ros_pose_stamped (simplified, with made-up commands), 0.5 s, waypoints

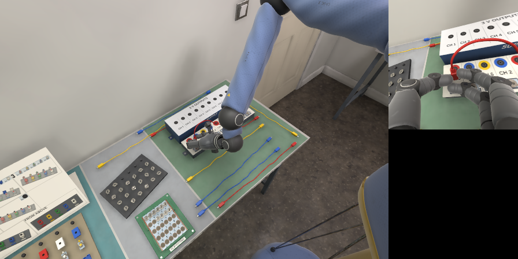R 638 -451 83, 63 -39 -67, -69 -67 -26, 0, tips 0 -12 159, 15 15 162, -15 -1 155. Base. Camera 494 119 921, 15 -60 -79, -98 -20 -4
pose: {position: {x: 0.6378, y: -0.4514, z: 0.0829}, orientation: {x: 0.821, y: -0.402, z: 0.404, w: 0.040}}
gripper: {position: 0.0000}
thumb: {thumb_x: 0.0000, thumb_y: -0.0120, thumb_z: 0.1593}
index: {index_x: 0.0152, index_y: 0.0155, index_z: 0.1617}
middle: {middle_x: -0.0152, middle_y: -0.0009, middle_z: 0.1555}
base: {forward: 0.0000, left: 0.0000, turn_left: 0.000}

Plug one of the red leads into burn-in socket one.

pose: {position: {x: 0.6778, y: -0.4754, z: 0.0717}, orientation: {x: 0.821, y: -0.402, z: 0.404, w: 0.039}}
thumb: {thumb_x: 0.0000, thumb_y: 0.0090, thumb_z: 0.1443}
index: {index_x: 0.0152, index_y: -0.0095, index_z: 0.1467}
middle: {middle_x: -0.0152, middle_y: -0.0071, middle_z: 0.1506}
